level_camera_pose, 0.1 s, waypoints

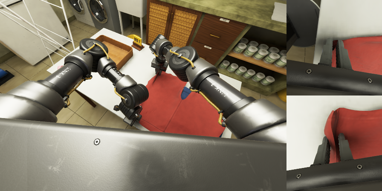R 118 640 537, 3 100 7, 90 0 -43, 18. L -48 624 176, 4 100 8, 51 -9 86, 9. Base. Head 5 62. Camera 656, 0 88 47, 100 0 0
R529660384503600507590500457018 L488656294504600508551491586009 B500500500 E500500

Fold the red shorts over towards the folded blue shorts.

R529661384502600507590501457014 L488656294504600508551491586006 B500500501 E495499
